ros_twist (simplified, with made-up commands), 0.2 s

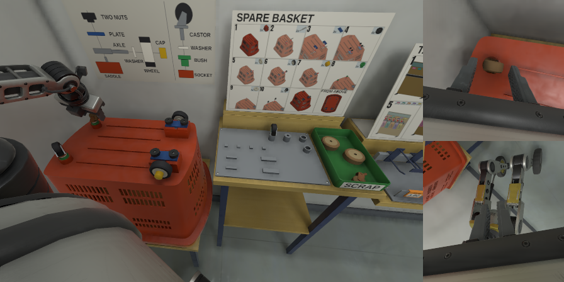R 325 -222 971, -28 46 -84, -10 -89 -45, 13. L 287 691 880, 24 46 -86, 47 -83 -31, 52. Base. Head 35 44. Camera 107 47 1248, 59 41 -69, 57 -82 0

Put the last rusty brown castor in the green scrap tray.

right_twist: {linear: {x: 0.000, y: 0.000, z: 0.000}, angular: {x: 0.00, y: 0.00, z: 0.00}}
right_gripper: {position: 0.013}
left_twist: {linear: {x: 0.011, y: 0.029, z: -0.045}, angular: {x: 0.00, y: 0.00, z: 0.00}}
left_gripper: {position: 0.052}
cmd_vel: {linear: {x: 0.000, y: 0.000}, angular: {z: 0.00}}
head: {pan: 0.00, tilt: 0.00}
